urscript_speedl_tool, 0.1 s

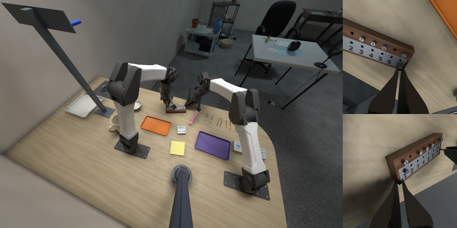R 104 607 520, -63 76 16, -77 -63 -5, 10. L -26 586 501, -3 99 16, -97 1 -23, 6. Camera 636, 0 81 59, 100 0 0

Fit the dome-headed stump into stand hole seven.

speedl(in_tool([0.000, 0.000, 0.000, 0.00, 0.00, 0.00]), a=5) # right
rq_move(225) # right
speedl(in_tool([0.008, -0.003, 0.001, 0.00, 0.00, 0.02]), a=5) # left
rq_move(243) # left
